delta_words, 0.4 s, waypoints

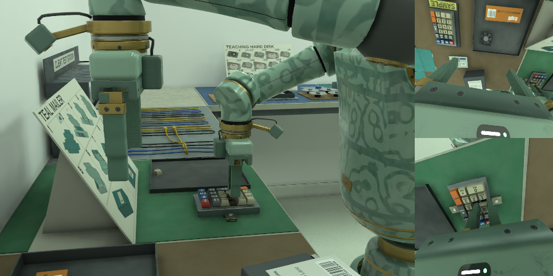R 57 353 849, -1 100 0, 14 0 -99, 18. L -96 152 478, 0 100 0, -3 0 100, 110. Base. Camera 408, 0 27 96, 100 0 0

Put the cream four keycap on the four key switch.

R down 14 close 5 L left 1 B500500500
